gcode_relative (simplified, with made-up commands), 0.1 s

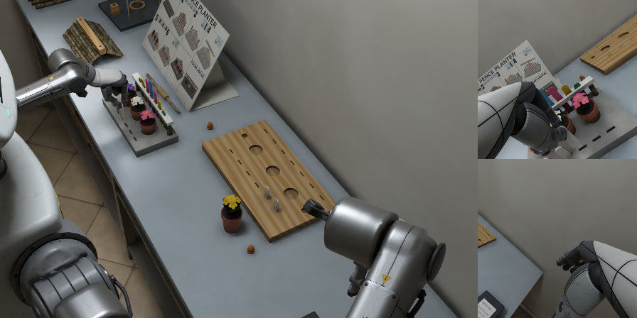R 496 -458 515, 0 0 -100, 100 0 0, 104, tips 9 -10 133, 25 112 135, 7 113 135, -11 113 131. L 541 553 119, 14 -2 -99, -98 13 -14, 0, tips 18 -44 133, 18 -56 136, 7 -48 68, -11 -46 60. Base. Camera -15 -723 1327, 43 53 -73, 79 -61 2

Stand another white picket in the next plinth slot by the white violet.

T2 G91 G1 X0.2 Y-0.4 Z-1.8 A0.0 B0.0 C0.0 S0.3
